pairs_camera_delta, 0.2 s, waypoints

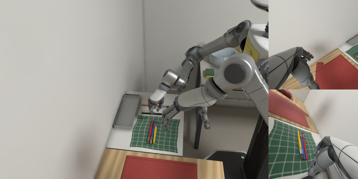R 129 136 1479, -6 81 58, -75 35 -56, 9, tips 17 33 122, 18 70 124, 7 46 80, -11 43 71. L 164 103 762, 5 81 59, 99 4 -14, 104, tips 9 10 133, 25 -112 135, 7 -113 135, -11 -113 131. Base. Camera 1828, -5 -81 -59

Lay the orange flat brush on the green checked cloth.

R: position x=+3 y=-25 z=+34 rotation rx=-0.2 ry=-13.8 rz=-14.2 thumb thumb_x=+0 thumb_y=+0 thumb_z=+0 index index_x=+0 index_y=+0 index_z=+0 middle middle_x=+0 middle_y=+0 middle_z=+1 ring ring_x=+0 ring_y=+0 ring_z=+0 | L: position x=+0 y=+1 z=+0 rotation rx=-0.1 ry=+0.0 rz=+0.0 | base forward=+0 left=+0 turn_left=+0.0
